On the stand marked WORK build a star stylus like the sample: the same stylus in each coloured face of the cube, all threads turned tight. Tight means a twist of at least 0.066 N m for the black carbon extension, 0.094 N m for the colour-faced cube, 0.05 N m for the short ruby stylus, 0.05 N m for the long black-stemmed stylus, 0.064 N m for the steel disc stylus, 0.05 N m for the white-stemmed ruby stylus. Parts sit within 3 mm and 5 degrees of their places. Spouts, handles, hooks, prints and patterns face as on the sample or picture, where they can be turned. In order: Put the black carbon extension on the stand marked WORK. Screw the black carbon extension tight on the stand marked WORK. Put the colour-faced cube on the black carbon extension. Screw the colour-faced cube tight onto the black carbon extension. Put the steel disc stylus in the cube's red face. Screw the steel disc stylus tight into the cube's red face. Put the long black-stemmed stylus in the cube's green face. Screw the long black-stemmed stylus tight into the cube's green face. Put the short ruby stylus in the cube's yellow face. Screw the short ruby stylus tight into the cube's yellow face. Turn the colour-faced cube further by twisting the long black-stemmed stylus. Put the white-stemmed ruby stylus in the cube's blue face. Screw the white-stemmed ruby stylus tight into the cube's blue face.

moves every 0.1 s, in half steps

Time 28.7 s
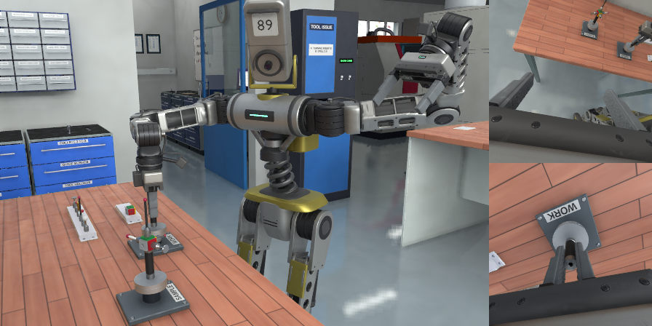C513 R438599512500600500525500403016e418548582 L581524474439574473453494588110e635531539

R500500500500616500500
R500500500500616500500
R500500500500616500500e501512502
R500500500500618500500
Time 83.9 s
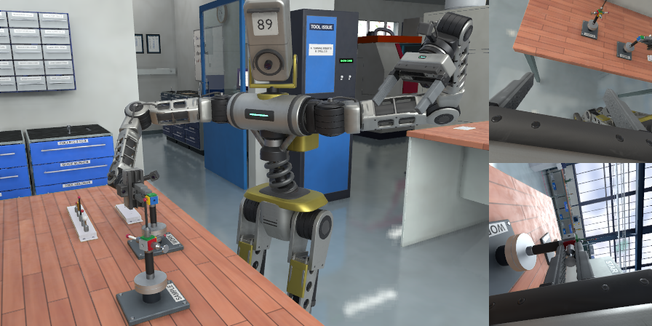C513 R434588517560500420493400495015e404545619 L581524474439574473453493588110e635531539

R500500500540500446500
hold
hold
R500500500500500500500
hold
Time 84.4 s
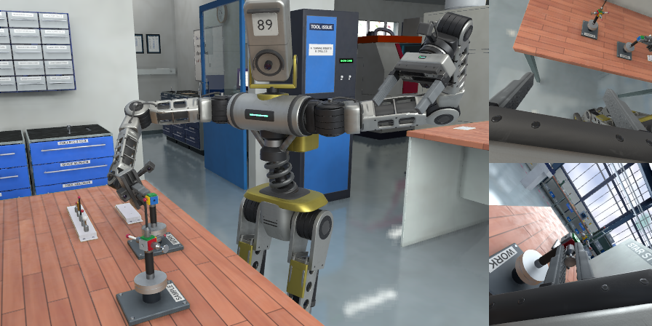C513 R434588517560500420470407478015e404544618 L581524474439574473453494588110e635531539

R500500500500500500510
R500500500500500500509
hold
hold
R500500500495500506500
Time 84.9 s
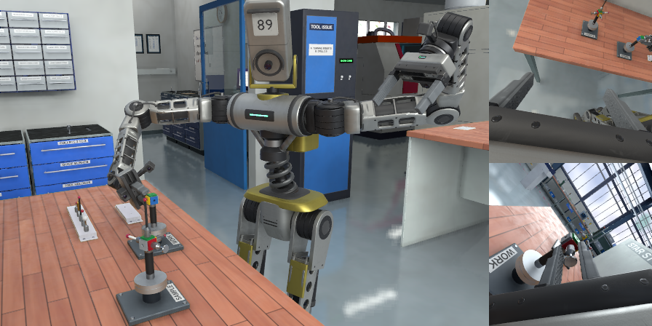C513 R434588517560500420470407478024e404544618 L581524474439574473453494588110e635531539

R500500500471500539500
R500500500448500574500
R498500501435500588500
R498500501432500590500
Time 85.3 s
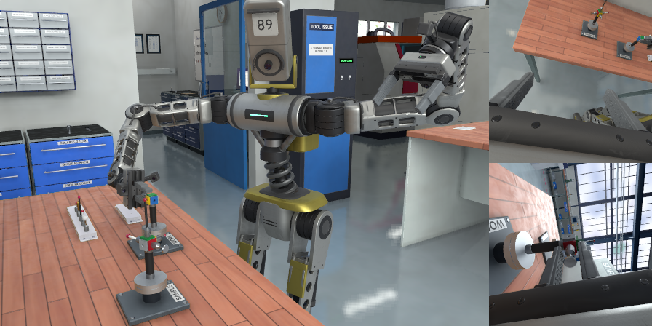C513 R434587517560500420515402512024e404547621 L581524474438574473453494588110e635531539

R500500500433502592500
R500500500433500592500e502520513
R500500500433500592500
R500500500434500589500
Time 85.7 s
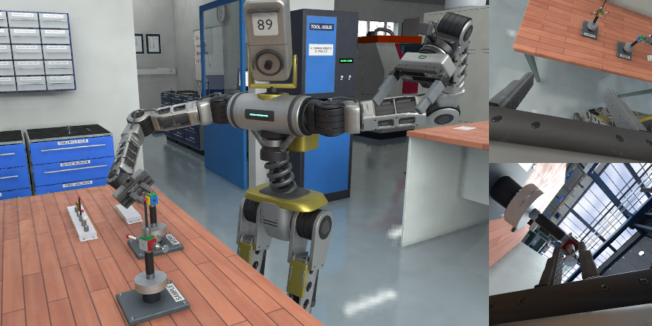C513 R434587517560500420570451552024e405553624 L581524474438574473453493588110e635531539

R500500500434500589500
R500500500433500592500e503518508
R500500500433500592500
R500500500432500590500
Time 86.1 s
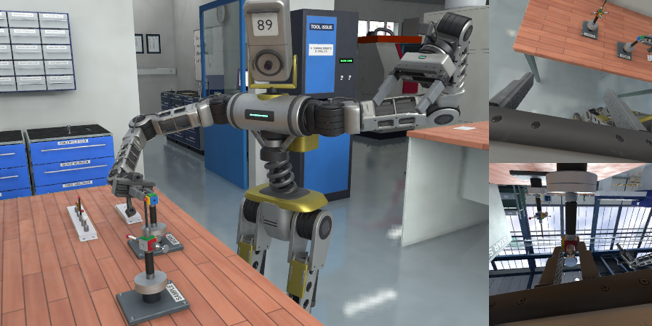C513 R434587517560500420575534556024e406558626 L581524474438574473453494588110e635531539

R498500501432500590500
R500500500433500592500
R500500500435500590500
R501500502434500589500e508522507
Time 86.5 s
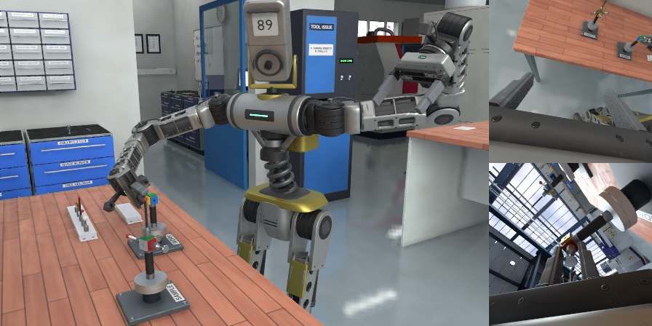C513 R434587517560500420528594521024e407564629 L581524474438574473453494588110e635531539

R501500502432500590500
R502500499432500590500
R502500499432500590500
R500500500432500590500
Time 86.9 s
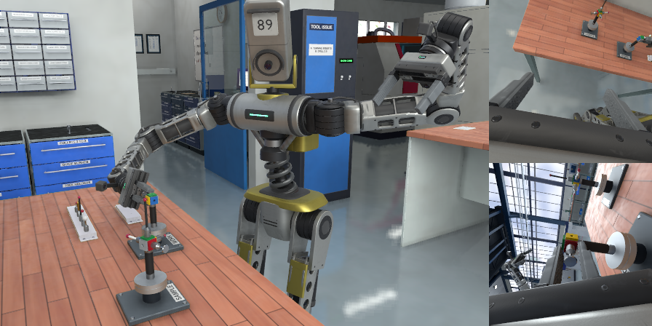C513 R434587517560500420461587471024e410569630 L581524474439574473453493588110e635531539

R500500500432500590500e508518504
R500500500434500589500
R500500500434500589500
R500500500435500588500
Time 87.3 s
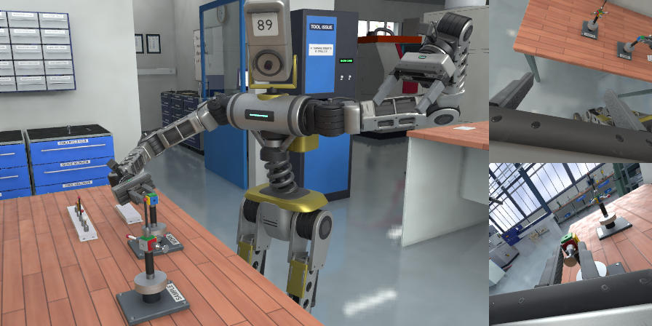C513 R434588517560500420422520441024e412574631 L581524474439574473453494588110e635531539

R500500500450500567500
R500500500468500544487
R500500500484500522500
R500500500495500506500
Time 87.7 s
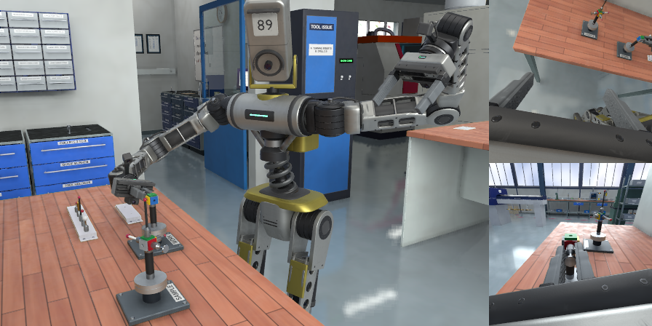C513 R434588517560500420423475442015e414578631 L581524474439574473453494588110e635531539

hold
hold
hold
hold
R500500500527500463500
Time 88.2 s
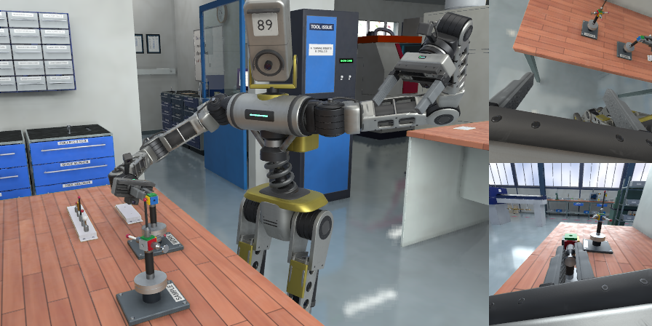C513 R434588517560500420422479441015e414578631 L581524474439574473453494588110e635531539

R500500500556500424500
R500500500565500412500
R500500500566500411500e485470496
R500500500566500411500
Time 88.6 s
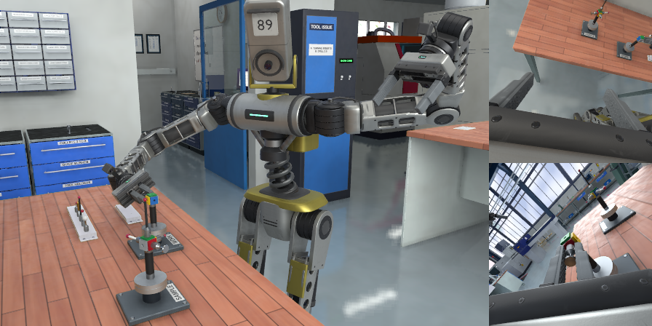C513 R434588517560500420435558451015e411573631 L581524474439574473453494588110e635531539

R500500500565500412500
R500500500565500412500
R500500500566500411500
R500500500566498411500e487468492
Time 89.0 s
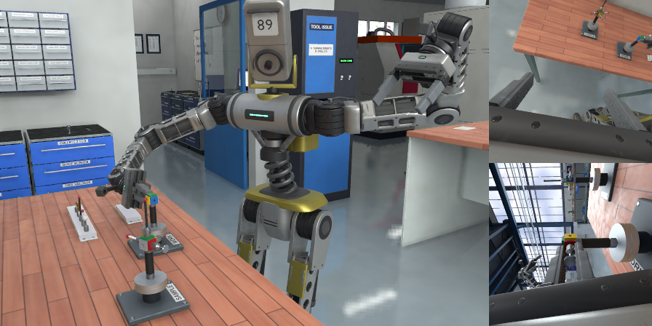C513 R434587517560499420492599493015e409568630 L581524474439574473453494588110e635531539

R500500500566498411500
R500500500567500413500
R500500500566500414500
R498500501565500412500
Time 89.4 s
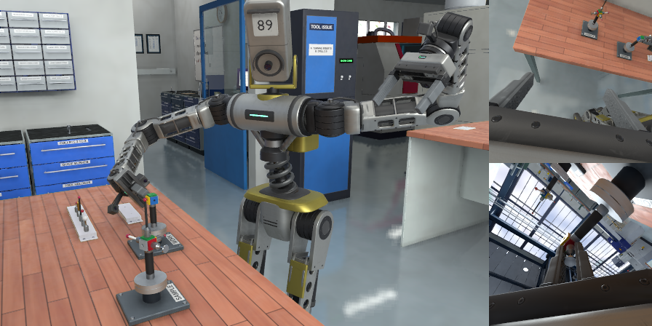C513 R434587517560500420554574540015e407562628 L581524474439574473453494588110e635531539

R500500500566500411500
R500500500566500411500e492468486
R498500501565498412500
R498500501565498412500
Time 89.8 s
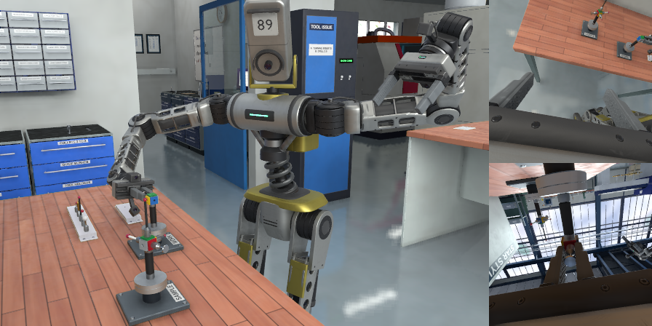C513 R434587517560500420580499560015e405556625 L581524474439574473453493588110e635531539

R498500501566500411500
R500500503566500411500
R498500501566500411500
R498500501566500411500
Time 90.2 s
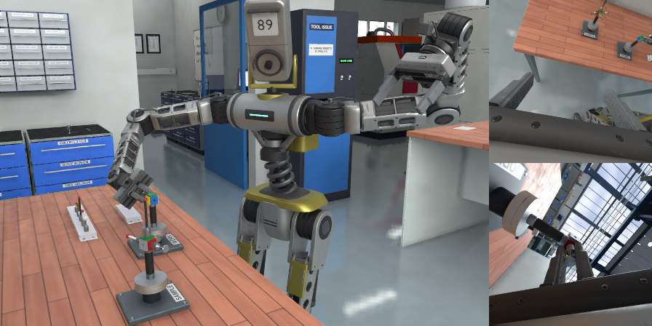C513 R434588517560500420552424539015e404551623 L581524474439574473453494588110e635531539

R498500501565500412500
R498500501565500412500e498472484
R498500501566500411500
R498500501566500411500
